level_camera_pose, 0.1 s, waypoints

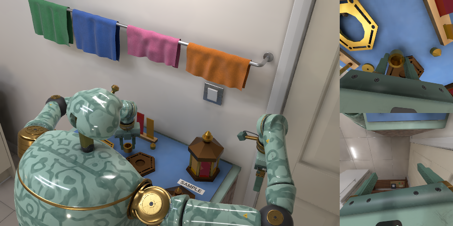R 333 845 799, 1 100 0, 33 0 94, 110. L -151 1057 1156, 0 100 1, 99 0 15, 40. Base. Camera 1119, 2 60 80, 100 -4 0
R583711450501600500533500594110 L462764539500600501599500515040 B500500500

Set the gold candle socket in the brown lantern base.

R583711450500600500533500594110 L474762526500600500600500491030 B500500501
